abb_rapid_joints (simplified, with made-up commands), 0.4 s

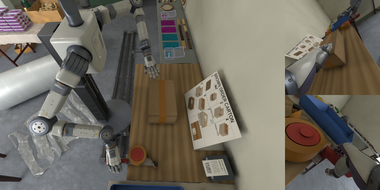R joints -49 39 23 115 -5 -68 90, 243 -587 804, 4 -17 -99, 27 -95 17, 53, tips 15 12 124, 21 81 125, 4 81 125, -12 81 122, -27 83 109. L joints 88 44 -125 116 39 -6 34, 431 38 911, 8 -27 -96, -28 92 -28, 30, tips 56 -104 74, 27 -144 97, 5 -154 102, -18 -145 97, -40 -123 85. Torso joints 761. Base. Camera 428 -713 1719, -5 56 -82, 100 2 -5
T_ROB_R: MoveAbsJ [-48.7,38.9,22.7,115.3,-5.0,-68.1,90.5], v10, fine, tool0;
T_ROB_R: g_MoveTo 53.5;
T_ROB_R: Set_thumb [15.2,12.3,124.5];
T_ROB_R: Set_index [20.8,80.7,125.2];
T_ROB_R: Set_middle [4.0,80.9,125.3];
T_ROB_R: Set_ring [-12.2,81.3,121.7];
T_ROB_R: Set_little [-27.4,83.4,109.3];
T_ROB_L: MoveAbsJ [88.2,44.1,-125.1,115.8,39.3,-6.3,34.3], v10, fine, tool0;
T_ROB_L: g_MoveTo 29.9;
T_ROB_L: Set_thumb [55.7,-103.7,74.1];
T_ROB_L: Set_index [26.9,-143.6,97.2];
T_ROB_L: Set_middle [4.6,-153.6,102.1];
T_ROB_L: Set_ring [-17.9,-145.2,97.3];
T_ROB_L: Set_little [-39.6,-122.6,85.1];
Set_torso [761.2];
Set_base [0.0,0.0,0.0];

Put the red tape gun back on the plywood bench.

T_ROB_R: MoveAbsJ [-46.7,43.4,32.9,118.9,15.5,-82.5,86.7], v150, fine, tool0;
T_ROB_R: Set_thumb [14.9,12.6,124.8];
T_ROB_R: Set_index [20.9,80.9,125.2];
T_ROB_R: Set_middle [4.0,81.1,125.4];
T_ROB_R: Set_ring [-12.2,81.5,121.7];
T_ROB_R: Set_little [-27.6,82.9,109.5];
T_ROB_L: MoveAbsJ [88.3,44.1,-125.1,115.8,39.3,-6.2,34.2], v10, fine, tool0;
T_ROB_L: g_MoveTo 29.5;
T_ROB_L: Set_thumb [55.8,-103.6,74.1];
T_ROB_L: Set_index [26.9,-143.1,97.4];
T_ROB_L: Set_middle [4.8,-153.1,101.8];
T_ROB_L: Set_ring [-18.0,-144.5,98.0];
T_ROB_L: Set_little [-39.5,-122.5,85.2];
Set_base [0.0,0.1,0.0];
